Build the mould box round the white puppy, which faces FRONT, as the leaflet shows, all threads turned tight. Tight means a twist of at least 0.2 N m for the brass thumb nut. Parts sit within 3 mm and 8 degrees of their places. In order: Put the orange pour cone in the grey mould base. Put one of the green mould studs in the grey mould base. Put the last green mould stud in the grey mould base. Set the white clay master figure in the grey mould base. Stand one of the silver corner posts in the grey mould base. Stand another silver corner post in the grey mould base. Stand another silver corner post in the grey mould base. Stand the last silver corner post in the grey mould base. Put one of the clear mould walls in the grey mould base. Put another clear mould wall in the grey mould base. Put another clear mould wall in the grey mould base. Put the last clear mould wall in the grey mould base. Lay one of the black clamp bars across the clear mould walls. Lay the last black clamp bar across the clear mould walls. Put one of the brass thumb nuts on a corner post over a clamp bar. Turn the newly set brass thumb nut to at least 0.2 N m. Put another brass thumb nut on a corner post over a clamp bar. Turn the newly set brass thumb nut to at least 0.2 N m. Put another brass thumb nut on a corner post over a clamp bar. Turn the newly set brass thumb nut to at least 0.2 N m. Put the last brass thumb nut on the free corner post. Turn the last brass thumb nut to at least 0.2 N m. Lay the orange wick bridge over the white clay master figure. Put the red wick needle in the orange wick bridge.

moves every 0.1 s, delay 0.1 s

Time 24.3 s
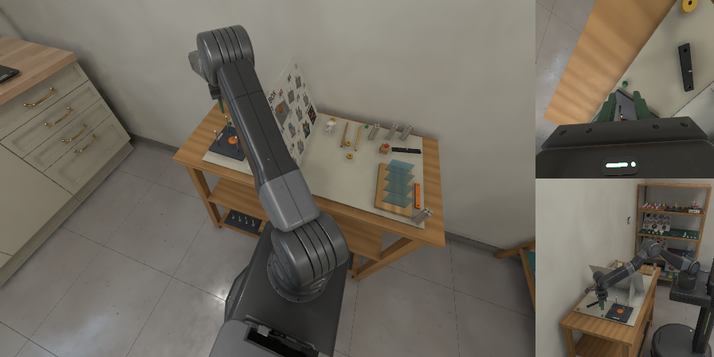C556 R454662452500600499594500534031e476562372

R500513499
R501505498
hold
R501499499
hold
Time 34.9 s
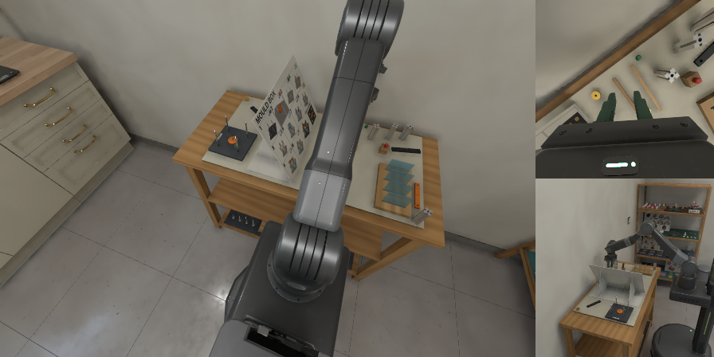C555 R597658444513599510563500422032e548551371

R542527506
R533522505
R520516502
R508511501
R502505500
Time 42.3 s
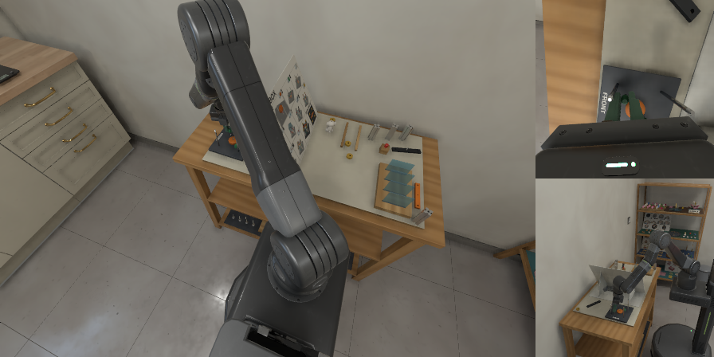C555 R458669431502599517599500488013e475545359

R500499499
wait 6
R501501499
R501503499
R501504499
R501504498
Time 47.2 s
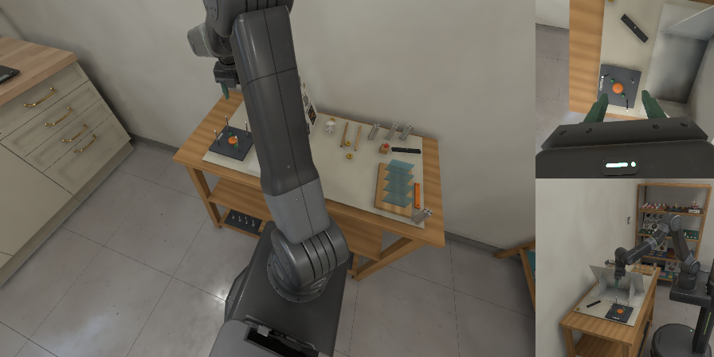C555 R472623428501599515599500489060e491522341

R547458506497498500500
R552465506497498500500
R557475507498498500500
R560484507498498500500
R561496507497497499500
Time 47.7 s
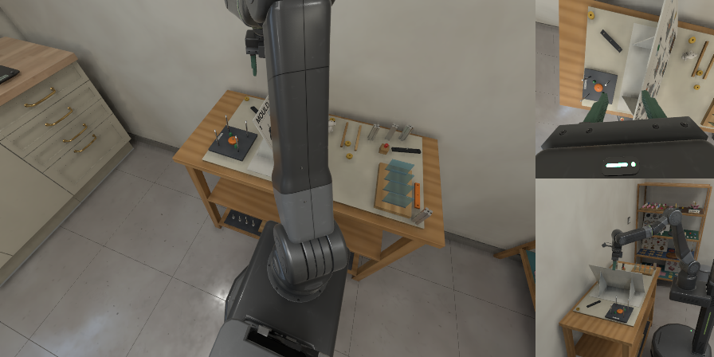C555 R500605432501599511600500493060e505517337

R561505508497497499500
R560514508497498500500
R559520507497498500500
R557525507498498500500
R556527506498498500500
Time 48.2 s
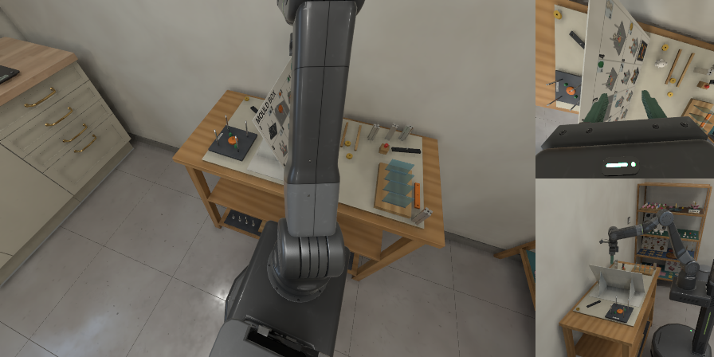C555 R532611436500600505600500498060e516521346

R554530505498498499500
R552533506498498499500
R546540506498498500500
R540546505499498500500
R530552503
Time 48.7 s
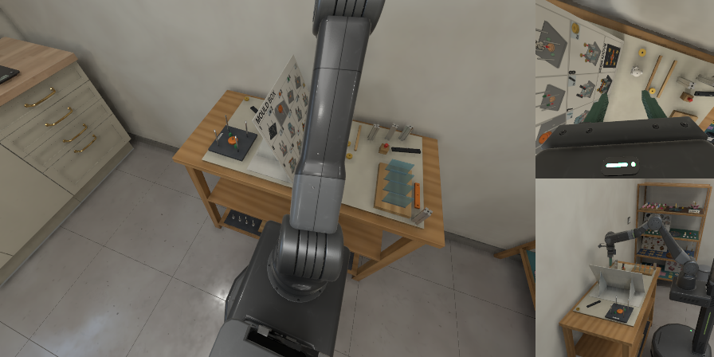C556 R562634440499600501600501502060e532535362

R521554502500499499500
R512549501
R505540500500500500500
R501527499
R500516499
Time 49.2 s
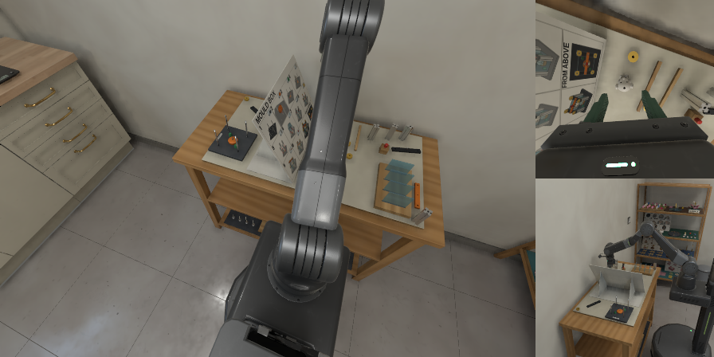C556 R568657441500600500600500503060e536545370

R500507499
hold
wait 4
R499499500
hold
hold
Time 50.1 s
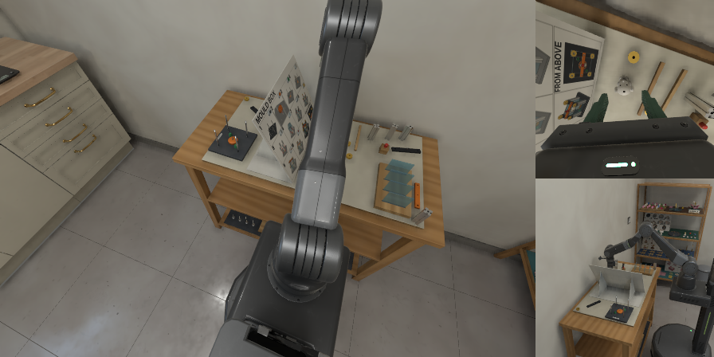C555 R568660441500600500600500503060e537548372

hold
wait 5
R500507498
R500517498500501500500
R500523498
R500524499
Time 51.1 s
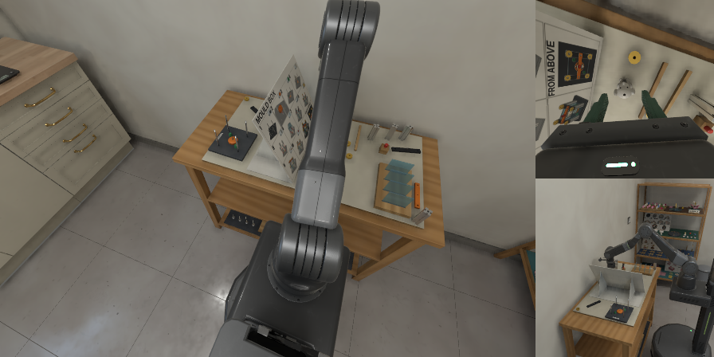C556 R568666441500600500600500502060e537551374

R500519499
R500512499
R500505499
hold
hold
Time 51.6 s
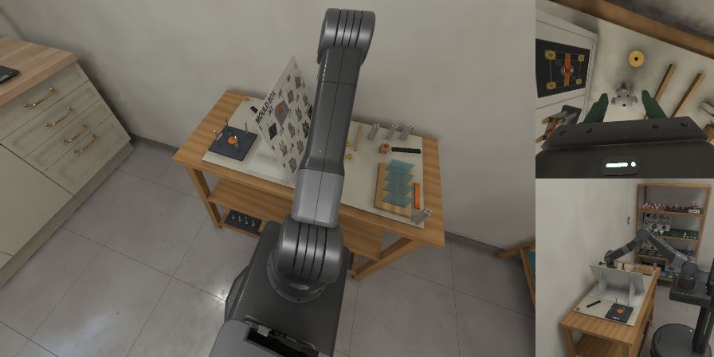C556 R568672441500600500600500502060e538554376

R499499499500500500460
R499499499500500500460
R500499499500500500460
hold
R500499499500500500460
R500499499500500500490
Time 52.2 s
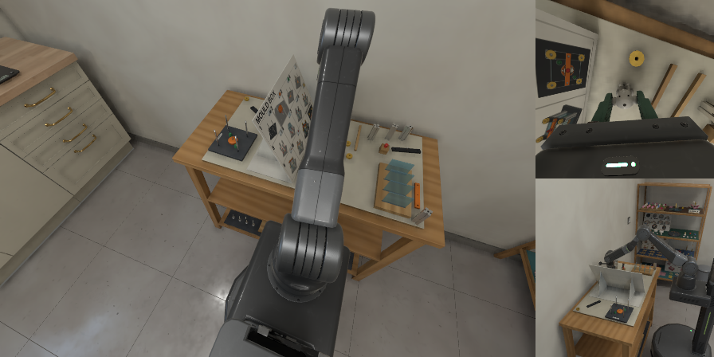C556 R568672441500600500600500502042e538554376

R500499499500500500490
R500499499500500500490
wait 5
R500491499
R498481499
R492466498500497500500
R484454496500495500500
R475448494500492500500
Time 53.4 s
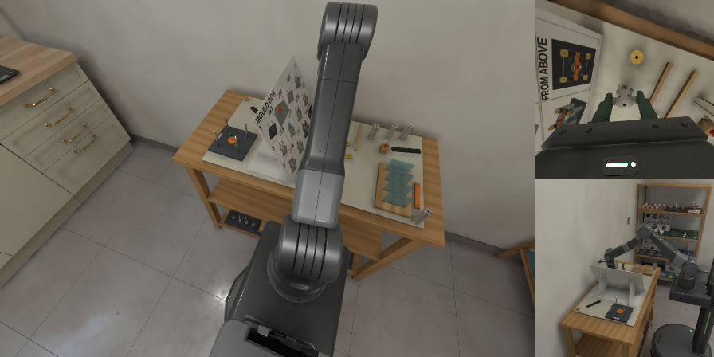C556 R566665441500600500600500504042e536550373

R469448493500490500500
R466448493500490500500
R467448493500490500500
R467448493500489500500
R467448493499489500500
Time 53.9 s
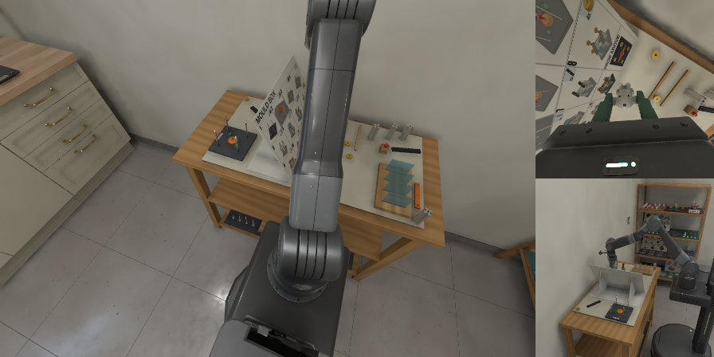C555 R549634437500600501597500523042e524530357

R466448493499490500500
R466449493500490501500
R464451492500488501500
R460454491500487500500
R454463490500486500500
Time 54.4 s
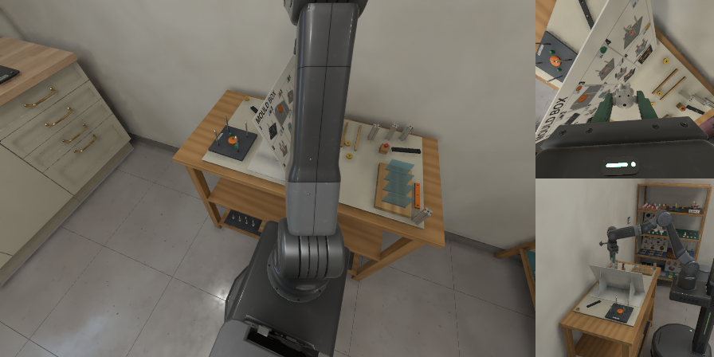C555 R532609434500600500591500541042e517522347

R448472489500484500500
R444487489500482500500
R442502488500482501500
R444516489500482501500
R448526489500483500500
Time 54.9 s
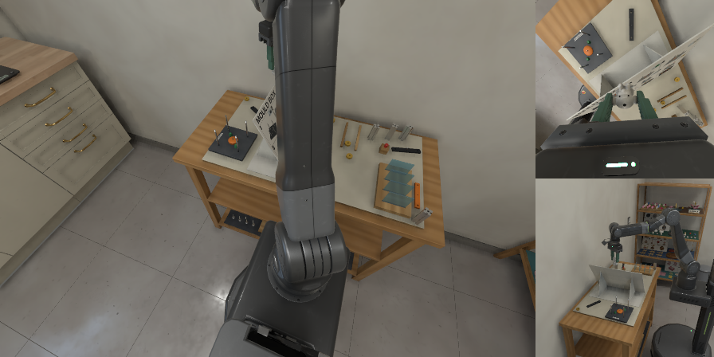C555 R500599429500600500572500569042e505518338

R452534490500485500500
R455539490500486501500
R458543491500486501500
R461545491500488501500
R467549492500490500500
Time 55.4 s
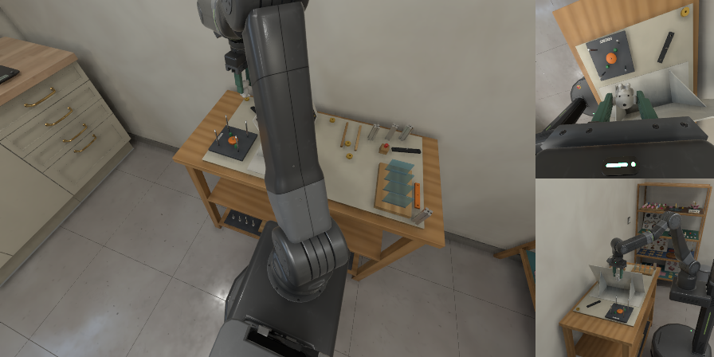C555 R477617424500600500552500586042e495522341

R473552493500491500500
R479554495500493501500
R486554496501495501500
R493548497
R497539498500499500500
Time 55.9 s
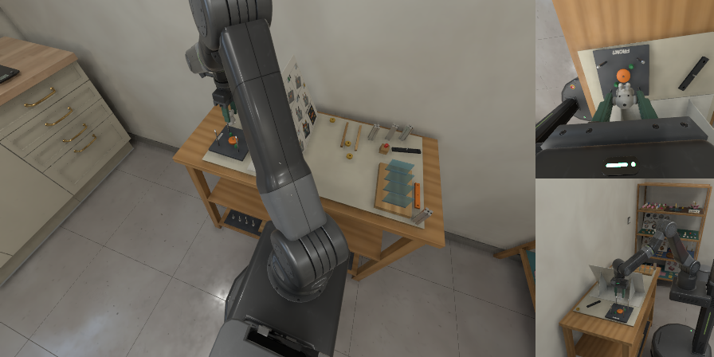C555 R463646422500600500538500592042e484532350

R499526499
R500515499
R500506498
hold
R501499499
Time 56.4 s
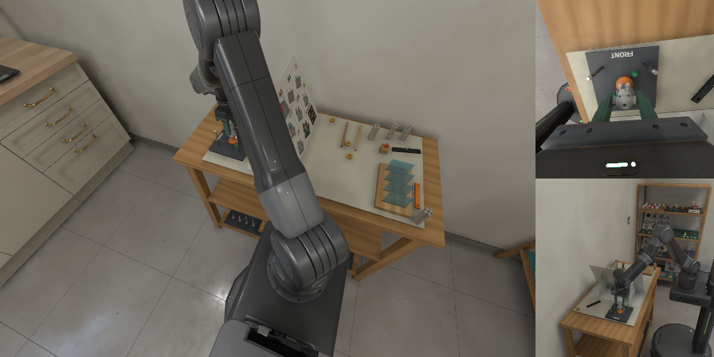C555 R462660421500600500537500593042e480538356

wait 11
R501500499
R501502498
R501503498
R500504499
R500504499
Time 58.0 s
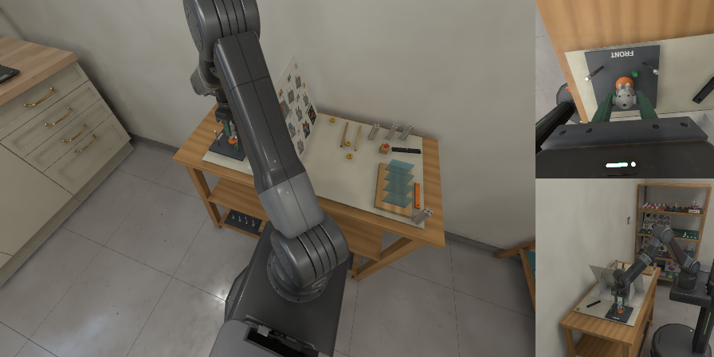C555 R462661421500600500537500593042e480539356

R501503499500500501500
R501503499
R501504499
R500504499
R500504499
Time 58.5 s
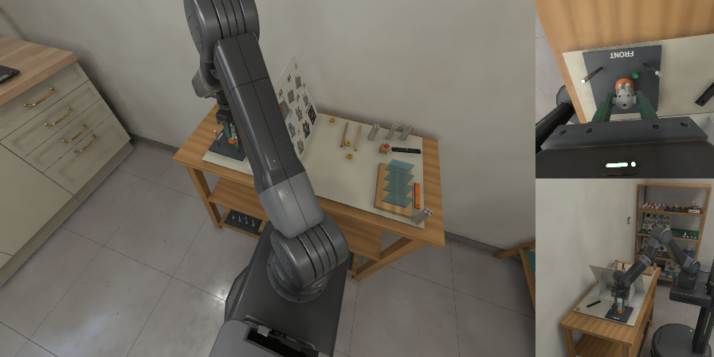C555 R462664421499600499537501593042e480540358

R501504499
R501504499
R501503499
hold
hold
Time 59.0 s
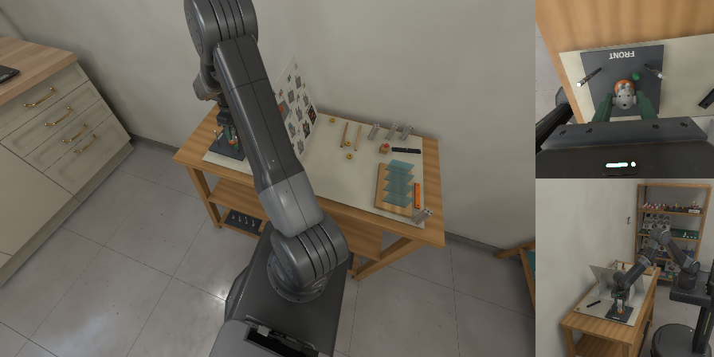C555 R462666421499600499537501593042e479541358

R500500499500500500511
hold
hold
hold
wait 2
R501490498
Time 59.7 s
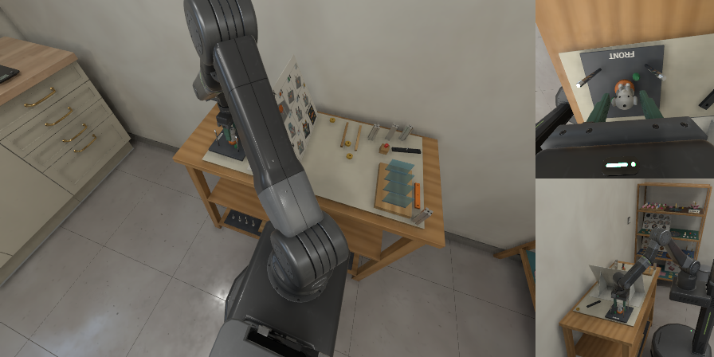C555 R462666421499600499537501593053e479542359

R501479498
R501462499
R503448500
R508440500500502500500
R514439500500504500485
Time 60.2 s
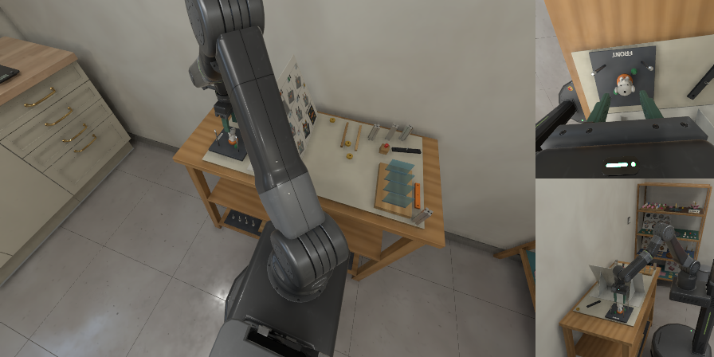C555 R463648421499600500538501593053e485531350

R522440500500506500500
R530443500499507500500
R538449501499509499500
R545454502500512499500
R550460501500513500500
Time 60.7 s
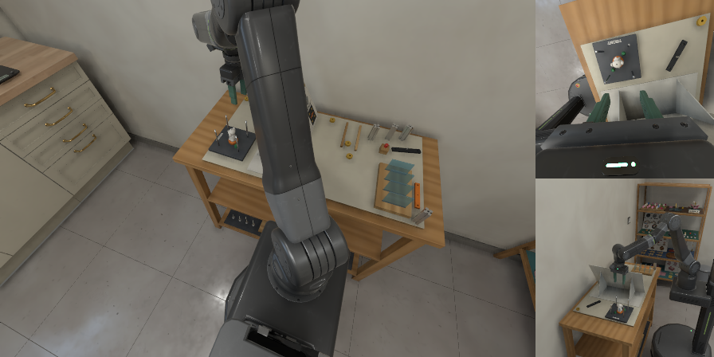C555 R476620422499600499548501588053e495522341

R554465501500514500500
R557472502500515499500
R559478502500516499500
R562486502500516499500
R564493502500516500500
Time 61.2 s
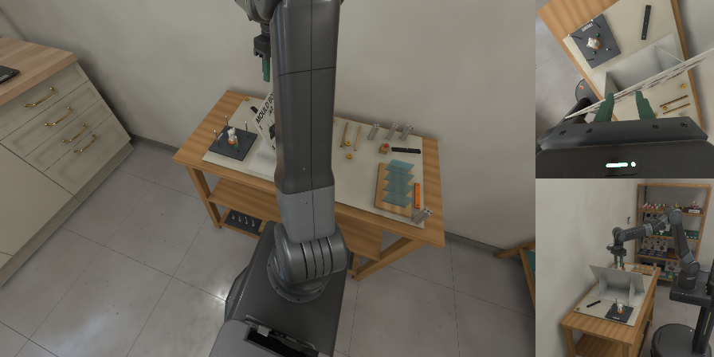C555 R505603424499600499570501571038e508516335

R564502502500516500500
R563510502500516499500
R560518501500516499500
R558524501500516499500
R557529502500515499500
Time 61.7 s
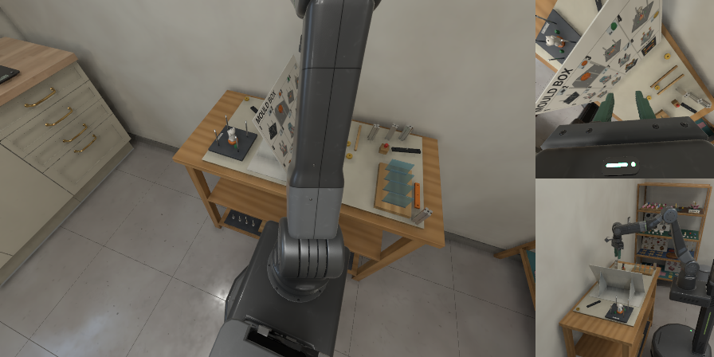C555 R542607425499600499590501544038e523519341

R556530502500514499500
R555531501501514500500
R554531501501515500500
R555531501500515499500
R555532502500514499500
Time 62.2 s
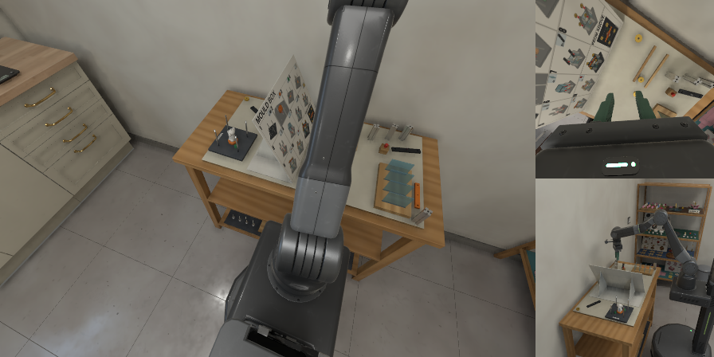C555 R570622427499600500598501520038e534526350

R555532502501514499500
R554531502501515499500
R553531501500514500500
R551531502500513500500
R540531501501511499500
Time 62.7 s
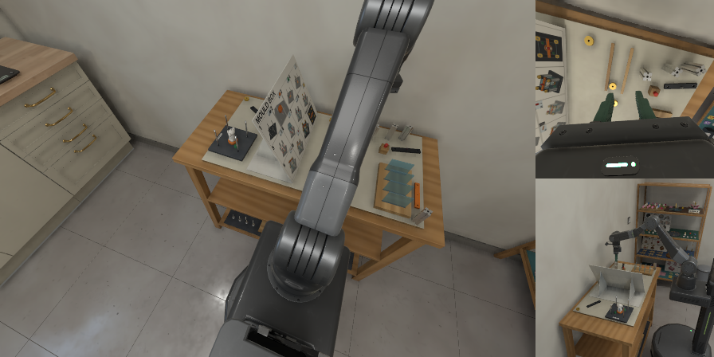C555 R602642428499600499600501490038e555544362

R525530500501507499500
R511524500
R503516500500501499500
R500507499
hold
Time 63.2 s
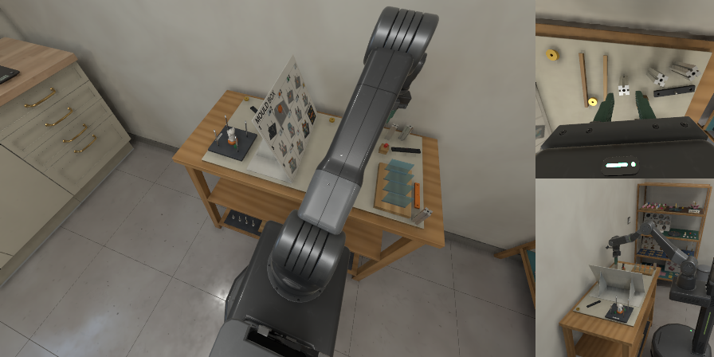C556 R612655428500600500598500481038e560551366

hold
hold
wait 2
R498499500
hold
R498499500
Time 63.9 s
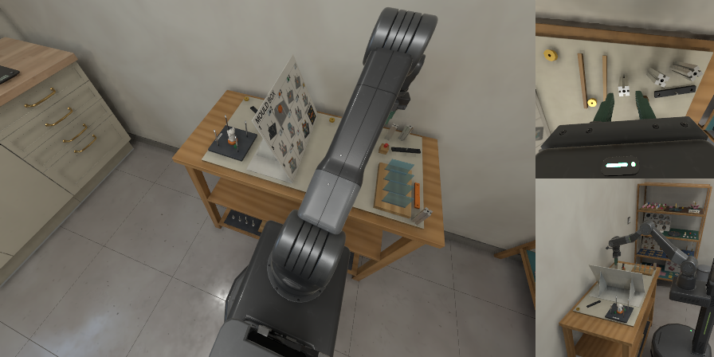C555 R612655429500600500598500481038e560551366

hold
hold
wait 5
R500507499
R500516499
R499522499
